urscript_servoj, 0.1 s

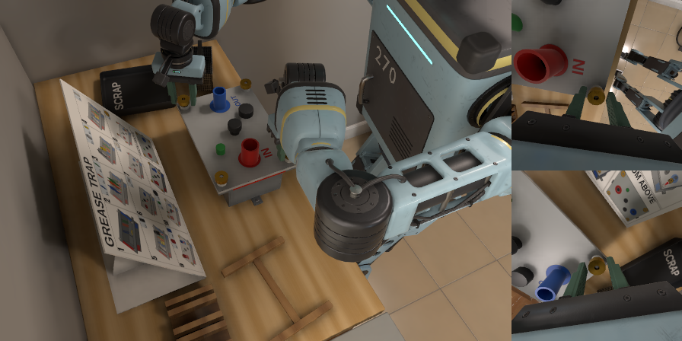R joints 78 36 -66 89 72 -100 158, 508 -217 986, 0 0 -100, 94 -35 0, 37. L joints 98 14 -98 117 84 -83 -158, 301 1 985, 0 0 -100, -99 -15 0, 37. Torso joints 506. Base. Camera 559 524 1705, -19 -55 -81, -96 26 5
servoj([1.3634, 0.6275, -1.1517, 1.5591, 1.2560, -1.7403, 2.7650]) # right
rq_move(169) # right
servoj([1.7186, 0.2451, -1.7137, 2.0503, 1.4685, -1.4537, -2.7515]) # left
rq_move(170) # left
set_torso([0.506])
set_base([0.000, 0.000, 0.0000])

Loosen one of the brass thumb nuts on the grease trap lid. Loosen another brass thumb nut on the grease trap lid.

servoj([1.3836, 0.6341, -1.1799, 1.5602, 1.2737, -1.7250, 2.6666]) # right
rq_move(202) # right
servoj([1.7164, 0.2456, -1.7094, 2.0511, 1.4670, -1.4586, -2.6465]) # left
rq_move(202) # left
